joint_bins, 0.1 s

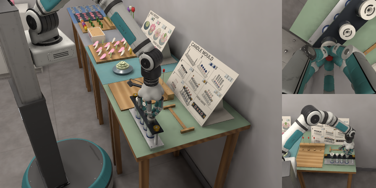R joints 67 47 88 2 45 -42, 305 -549 144, 2 1 -100, 90 -44 2, 8, tips 0 -11 147, 11 -3 147, 7 10 147, -7 10 148, -12 -3 146. Torso joints 785. Camera -177 -1219 799, 45 69 -56, 84 -54 0

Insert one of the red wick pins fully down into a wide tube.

128 129 128 128 127 128 0 128 128 128 128 128 128 128 128 128 128 128 128 128 128 128 128
